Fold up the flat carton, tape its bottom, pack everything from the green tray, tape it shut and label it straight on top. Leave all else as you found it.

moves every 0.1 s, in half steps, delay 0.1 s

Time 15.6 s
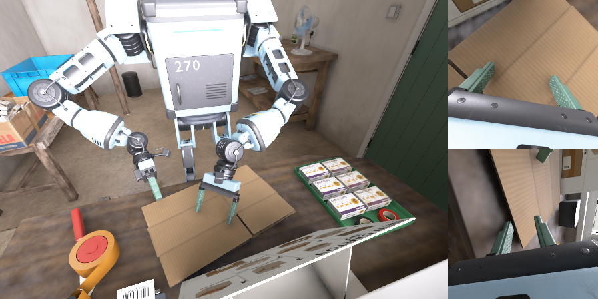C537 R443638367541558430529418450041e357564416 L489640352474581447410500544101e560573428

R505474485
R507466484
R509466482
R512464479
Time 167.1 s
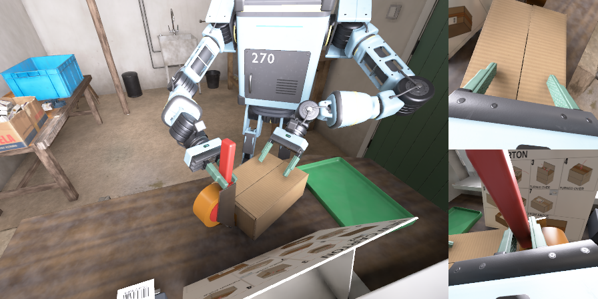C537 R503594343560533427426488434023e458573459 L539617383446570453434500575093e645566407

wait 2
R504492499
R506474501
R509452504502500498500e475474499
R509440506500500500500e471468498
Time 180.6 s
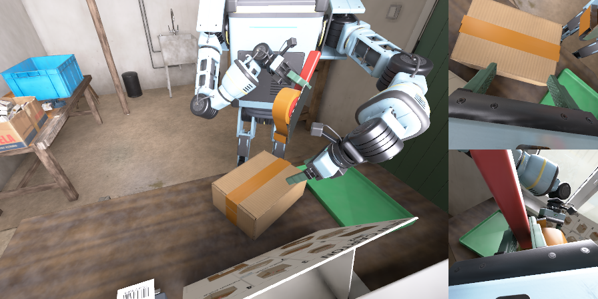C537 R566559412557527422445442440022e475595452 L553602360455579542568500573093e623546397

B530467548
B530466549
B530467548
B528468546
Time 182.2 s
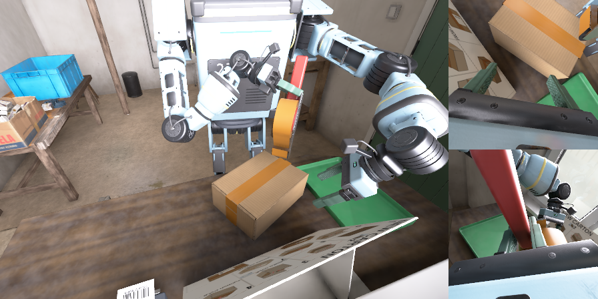C537 R557559398577527442465442426022e459595412 L560603344445579527543500590093e617546401

R474492462505502487500
R445486421515502474500
R429486402522504469500
R426488405525508471500
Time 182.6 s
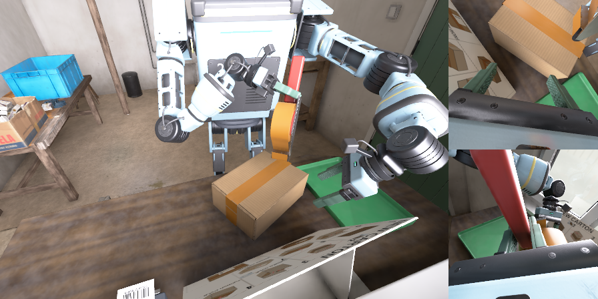C537 R550558387580522444458454422022e445595413 L561603344444579527543500590093e617546401

R427496409529510472500
R425500411531512473500
R420508414538514474500
R414512417542518475500
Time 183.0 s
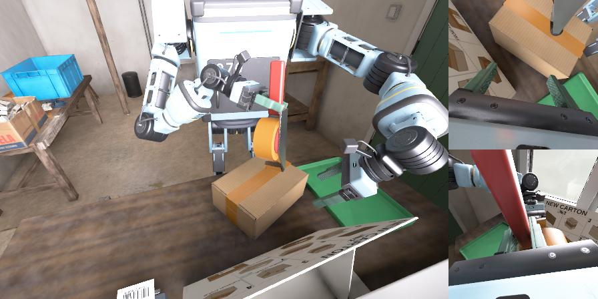C537 R534557368580518443445484418022e429593416 L560603344444579527543500590093e617546401

R411520424546522476500
R409524431548526476500
R402532438553530477500
R397536445553534477500
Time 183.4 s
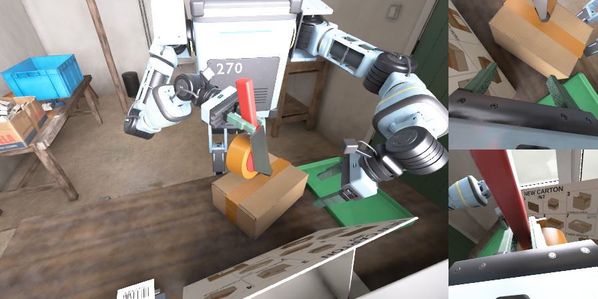C537 R515562352574526438433524430022e420593421 L560603344444579527543500590093e617546401

R395540454554538475500
R394544460554542475500
R394546468554544473500e482506530
R393548477552548473500
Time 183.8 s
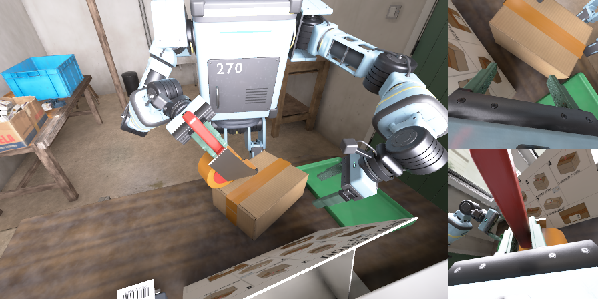C537 R492571342562540432426559468022e415594428 L560603344444579527543500590093e617546401

R391550483549550472500
R391552487549552470500
R392554491547554468500
R393552495545554469500
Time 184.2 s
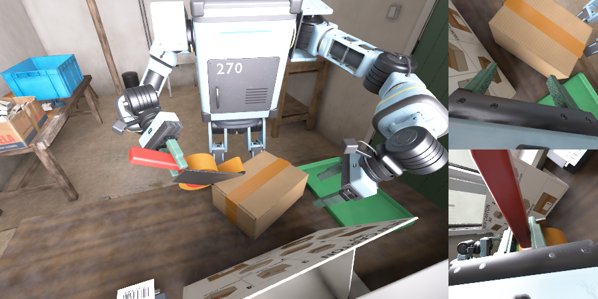C537 R468582339546554429440577519022e414597435 L560603344444579527543500590093e617546401

R396554498545554469500
R396556500542556467500
R398558500540556465500
R398560502540556465500
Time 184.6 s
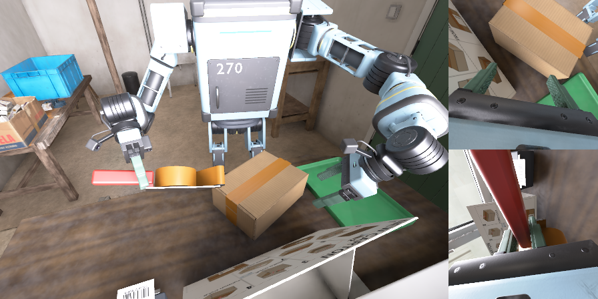C537 R445594338532566432476575562022e415599440 L560603344444579527543500590093e617546401

R400560502540556467500
R402562499540558467500
R404564499540558467500
R404566499541558469500
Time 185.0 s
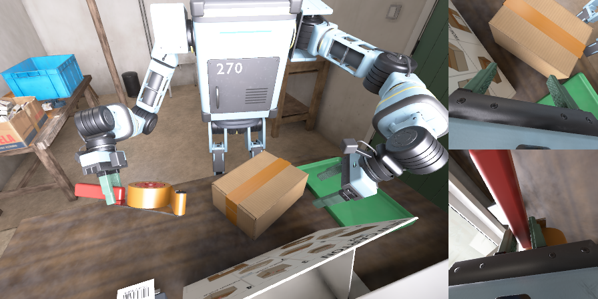C537 R424607338523578442524553581022e417599438 L560603344445579527543500590093e617546401

R405568497542556473500
R409568494542556475500
R413570495544556477500
R421568493543552481500
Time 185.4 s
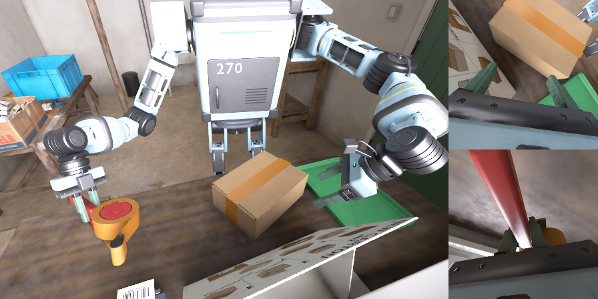C537 R403623337519590460565519573022e416594428 L560603344445579527543500590093e617546401

R446568495528536488500
R473568497511516494500
R492558502502504498500
R498540500500500500533
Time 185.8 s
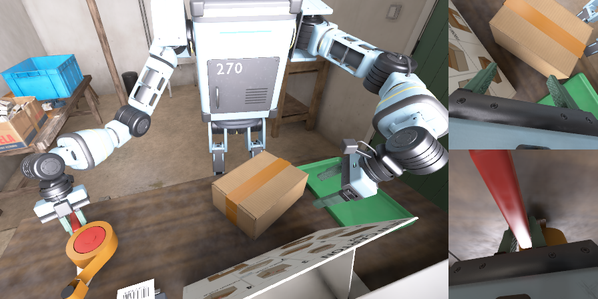C537 R393639336519595474581500558022e416590421 L560603344445579527543500590093e617546400

R500522500
hold
hold
hold
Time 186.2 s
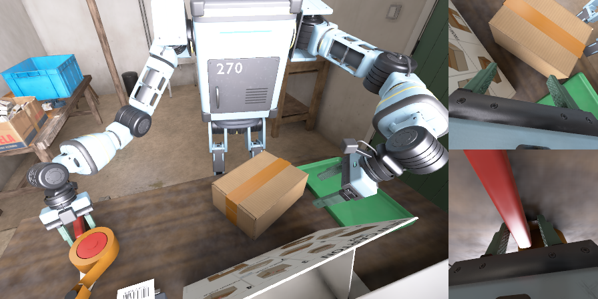C537 R393643336519595474581500558055e417590421 L560603344444579527543500590093e617546401

hold
R500496500
R495474505e485498509
R488448513
R485434519
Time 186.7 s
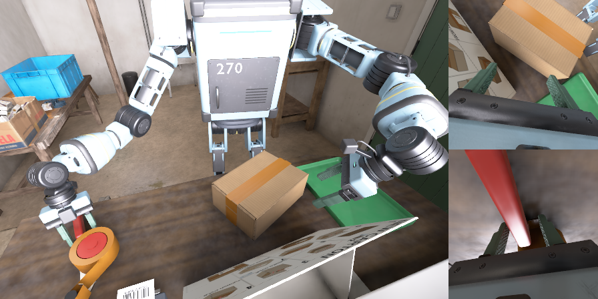C537 R393639337518595473581501558055e414590423 L560603344444579527544500590093e617546400

R487436519
R492458512
R496484503
R500500500
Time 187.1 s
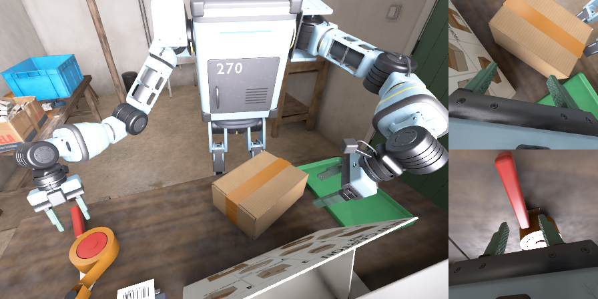C537 R391628340518595473581501558055e412590424 L560603344444579527543500590093e617546401

hold
R506496499498498500497
R535472483487494509500
R575446465473492520497
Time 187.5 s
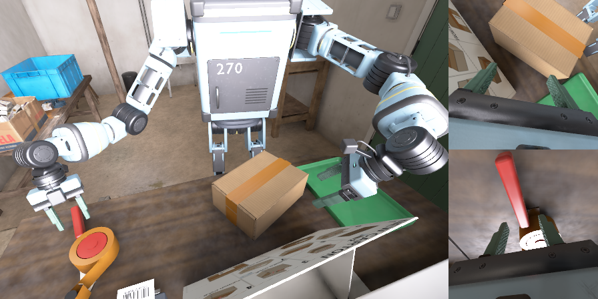C537 R393626339517594470580505560052e413591425 L560603344445579527543500590093e617546400

R599438454465492527500
R602442449462492532496
R604452447462496536500
R606460448463500540496
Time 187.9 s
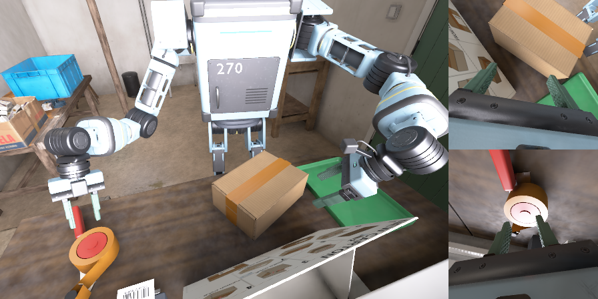C537 R415613328497585447572539558045e424598428 L560603344444579527543500590093e617546400

R608468450468502545500e559520498
R609474454473502548500e561512488
R610480458477502549500e567506476
R609486464483502548500e571500469
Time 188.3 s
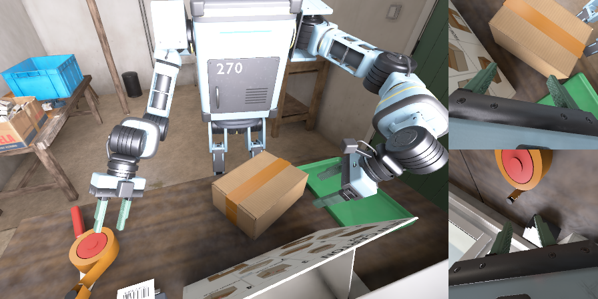C537 R435608320473569432556568547041e438601426 L560602344444579527543500590093e617546401

R598488468490502543500e565492467
R584490473495500534500e556488466
R573496475497498525500e547486470
R563498477498496519500
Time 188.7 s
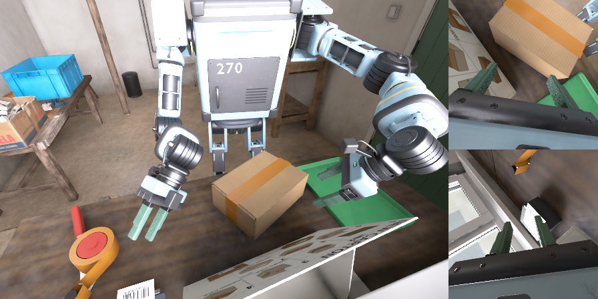C537 R455606313455554429534584542041e450599418 L560603344445579527544500590093e617546400

R538496484498498511500
R513500495
hold
hold
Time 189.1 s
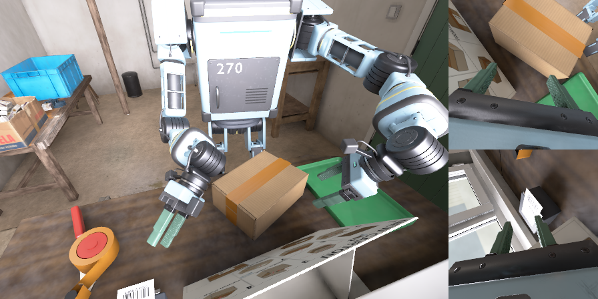C537 R462606310452550428528587541041e454598416 L560603344444579527543500590093e617546401

hold
R496530491
R492558481500498500500
R489570476
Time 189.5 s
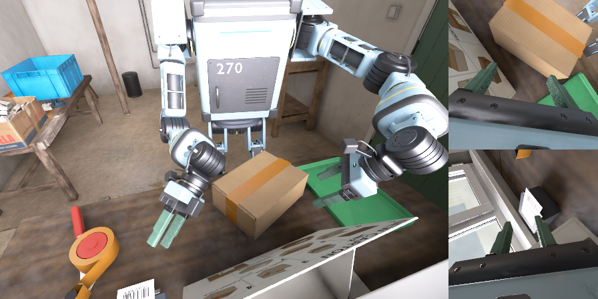C537 R462610309452550428528587541041e454598416 L560602344444579527543500590093e617546401

R487562474
R484546471
R479532467
R477524466502498500500
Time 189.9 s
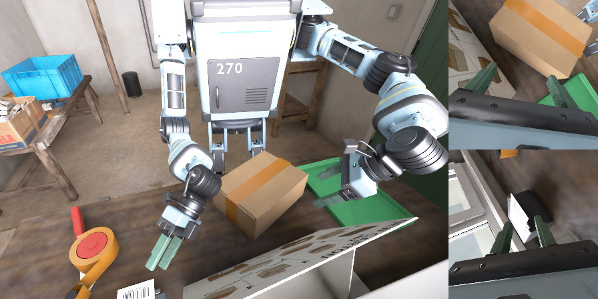C537 R458622303452550427527587541041e455596413 L560603344445579527543500590093e617546401

R480522469502500500460
R488514482500500500500
hold
hold
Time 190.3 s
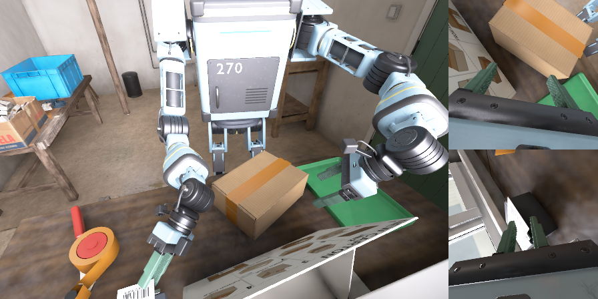C537 R455626297452550428527587542009e455593410 L560603344445579527543500590093e617546401

hold
hold
R499518504
hold
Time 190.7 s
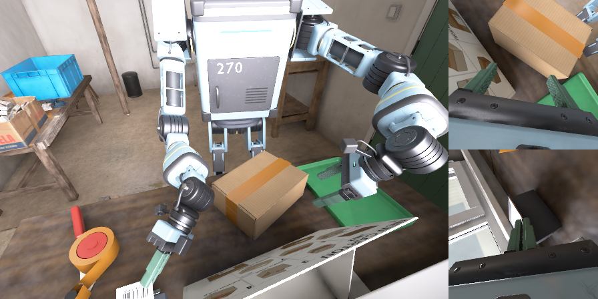C537 R455623297452548426527588539003e455593410 L560603344444579527543500590093e617546401

R499514504
R499498504e491498496
R499478504
R499456504
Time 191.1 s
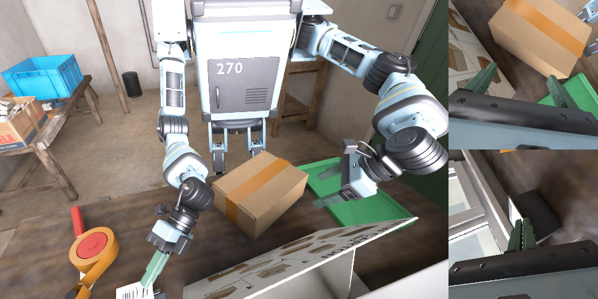C537 R455622297452548427527587540000e453593410 L560603344444579527543499590093e617546400

R499434506
R499422506
R494422511504498499500
R485420526508492500500e468502504
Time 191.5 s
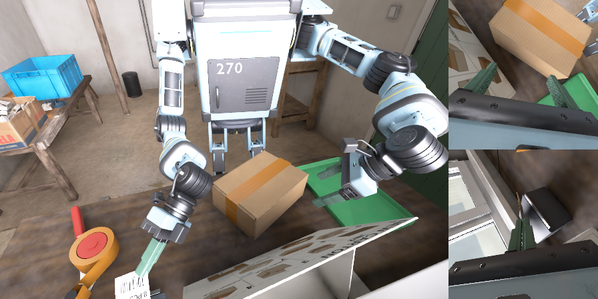C537 R455608298453550427527587542000e452593409 L560602344444579527543500590093e617546401

R480422543511484502500e450508514
R488426562513472502500e440514528
R502434573512458500500e436516537
R528452578508444500500e430518549
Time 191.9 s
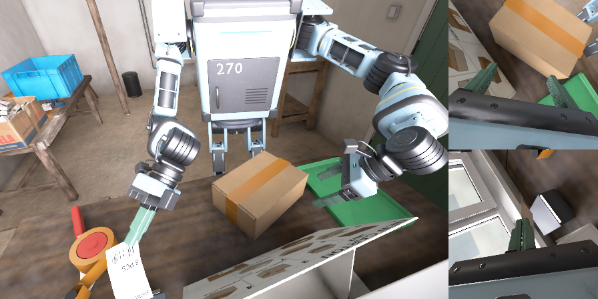C537 R452592309465556425519583552000e440595415 L560602344444579527543500590093e617546401

R549474580506432499500e427516555
R569492582503426495500e429514561
R578502582500426492500e433508560 L498498502500496498480
R581512580498430490500e439506561 L490496512498482490500
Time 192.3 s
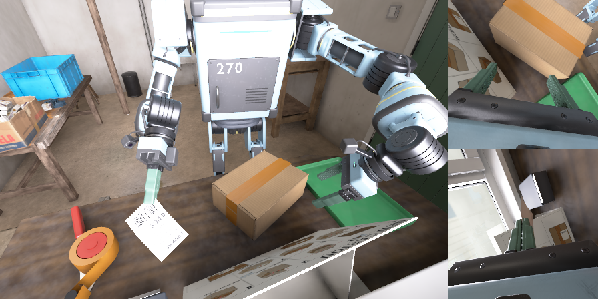C537 R464586326506558419492581557000e425598427 L560602344444579527543500590092e617546401

R576514574495436487500e446500556 L482490524498466482472
R579518578495436483500e446496556 L482484532498452482500
R584524585494432481500 L484482534499444484488
R585526589491432477500 L488482531499440486500
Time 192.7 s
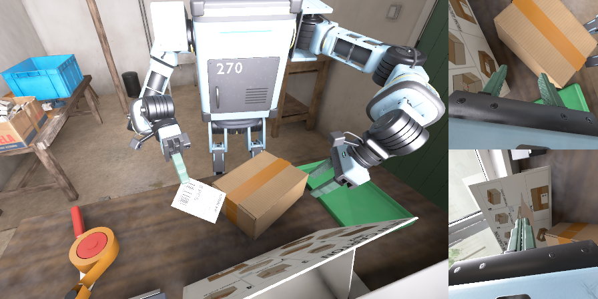C537 R483590346554551433472586543000e414597438 L557600350450586508511497599047e629540407

R584526591489434474500 L489484529502440489490
R580526592486436472500 L491488528504440491500e526466519
R576526593486438472500 L491490526507440493491e519466513
R568532584484442481500e502504508 L491490524507442495500e511472506
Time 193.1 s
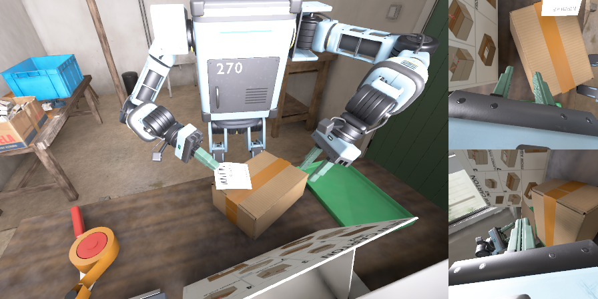C537 R498594363584535459472593524000e406594445 L555597356456589490472497596030e636533412

R562540573482446489500e522516498 L491494526507442496490e505480503
R545548550485462495500e528518498 L491492524507440496500
R521560524494482499500 L489498527509440496492
R506564509 L485502527511438496500
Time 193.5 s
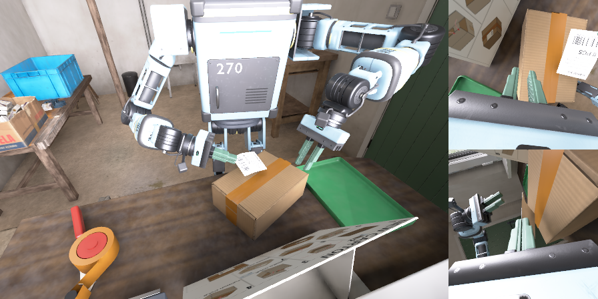C537 R510603376595526485475597504000e411598446 L553596361466592478434494575011e636529411

R501554504 L484502530511436496500
R500536502 L482504530509434496500
L478508533511430496500e461500469
R500504498 L473512536511428496500e450502463
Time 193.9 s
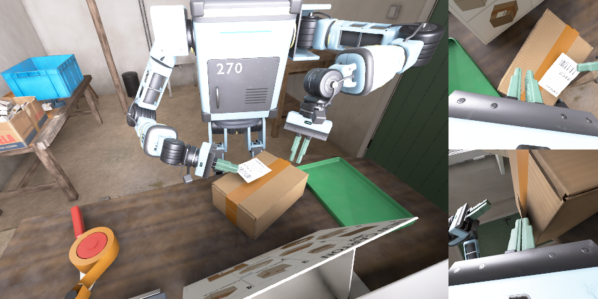C537 R510613377596526486474597504000e413600448 L549596368482594473407492535009e630529406

L469514539509426494500e439508459
L462520544509424494500e426516456
L455522548509424494500e414522456
L450524547507426495500e411528461
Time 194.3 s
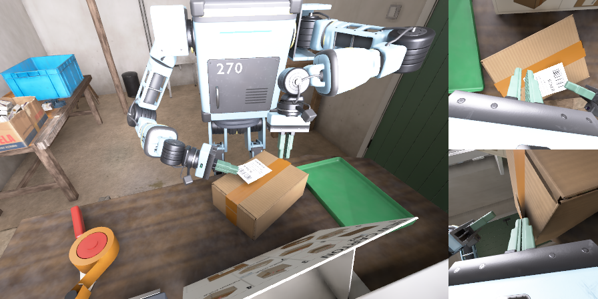C537 R510613377596526486474597504000e413600448 L542600377501597475402496481009e614532397

L451522540503434495500
L456522537499446496500
L462518532498460498500
L472514522500476500500
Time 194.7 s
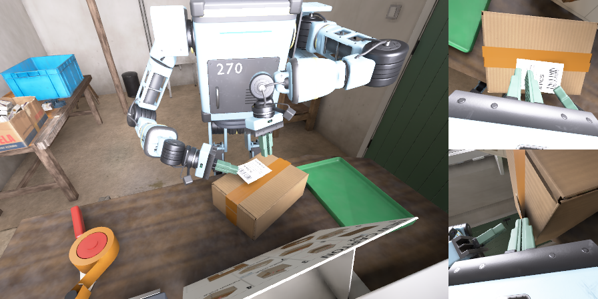C537 R510613376596526486474597504000e413600448 L532605385515597479420500440009e598539392

L487506509500490500500
hold
L502500500500500500500
hold
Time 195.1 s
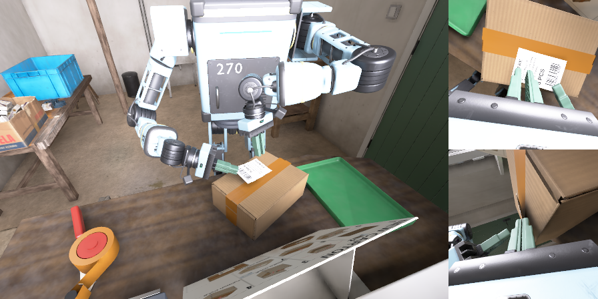C537 R510613376595526486474597504000e413600448 L530606387517597480425500434009e596540392

R498502500 L498518500
R498506498500502500500 L498542498
R498506498 L498556498
R498502500500502500500 L498552498e493524504
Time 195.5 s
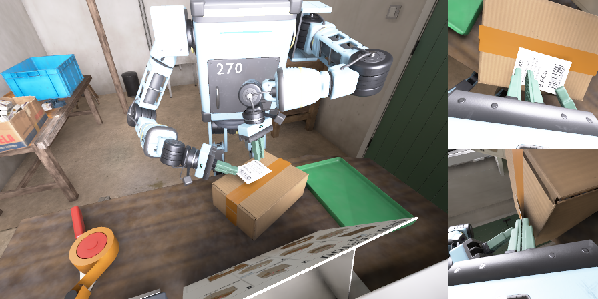C537 R509614376595526485474597504000e413600448 L529613387517597481425500434009e595544393

L498542500e493516504
R500500500 L498532500
L498522500
R500502500500500500510
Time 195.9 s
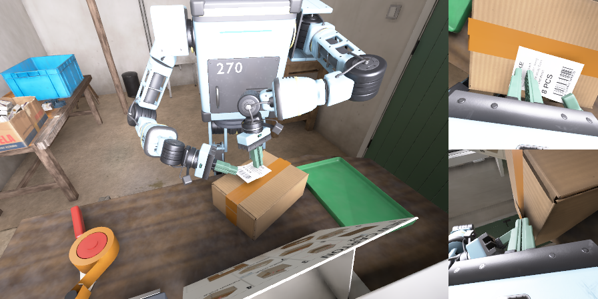C537 R509614376595526484474597504000e413600448 L529618387517596480425500434009e594546393

R500500500
R502494498500500500513
R500490498
R498494498
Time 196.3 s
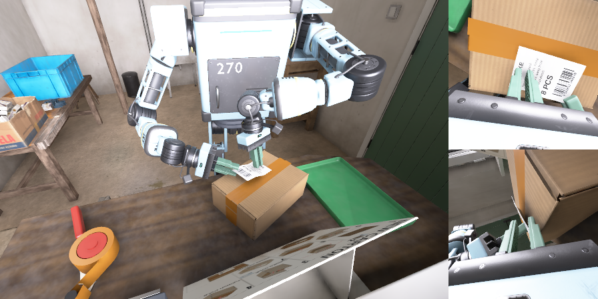C537 R510613377595526484474597504020e413600448 L529618387517596480425500434009e594546393

R485494499
R467494500
R452494506
R448492506500500498518 L500520500
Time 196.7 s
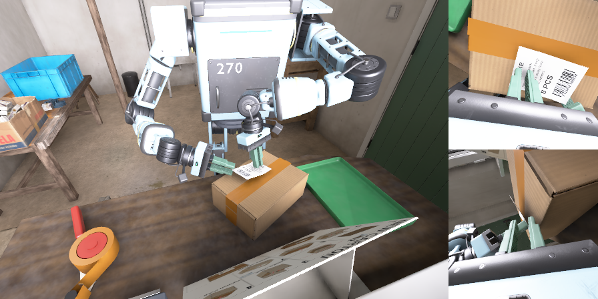C537 R504612378595526484474596504020e409597451 L529618387517596480425500434009e594546393

R446482507
R442466506500500500537
R436450507
R432440507500500500533
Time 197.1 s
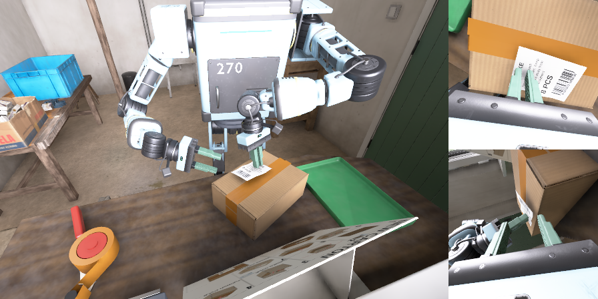C537 R491605380595526484474597504064e400591455 L529618387517596480425500434009e594546393

R444446507
R464462503500498500528
R482482500 L500510500
L498494498
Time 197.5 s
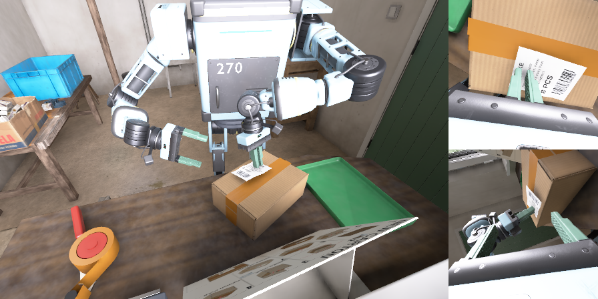C537 R482597381595527485474596504105e393585457 L529618387517596480425500434009e594546393

R500498498 L483488485
L460490465
L458508466
L476526480
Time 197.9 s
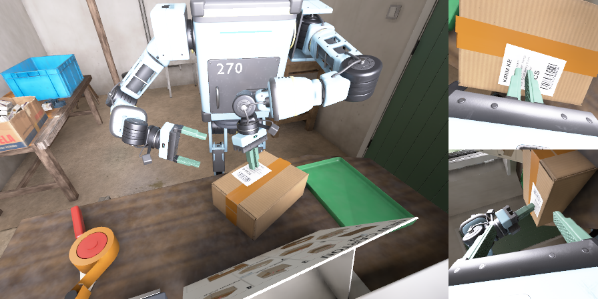C537 R482596381595526485474596504105e393585457 L523617381517597480425500434009e588547392

R500502500 L493526493
L500520498
L500510498
L497494496e499490496
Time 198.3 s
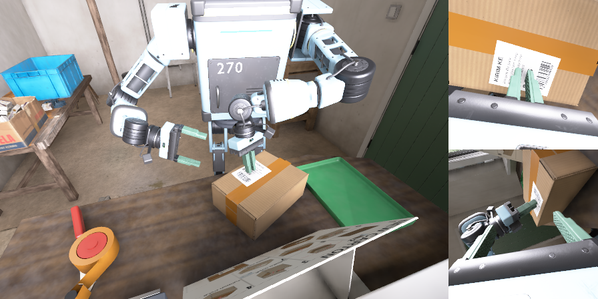C537 R482597381595526485474596504105e393585457 L522618381517597480425500434010e587547392

L482488481
L460490465
L459508467
L476526482
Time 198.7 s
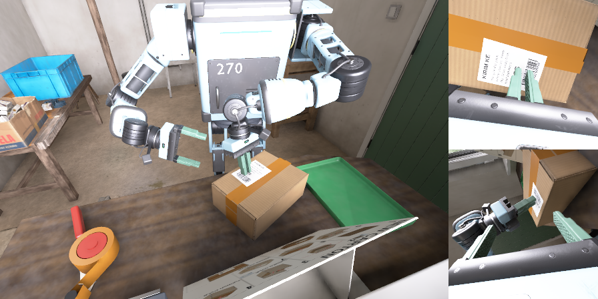C537 R482596381595526485474597504105e393585457 L516617375517597480425500434009e581546392

L495526495
L500520498
L500504498
L500478498502500500527
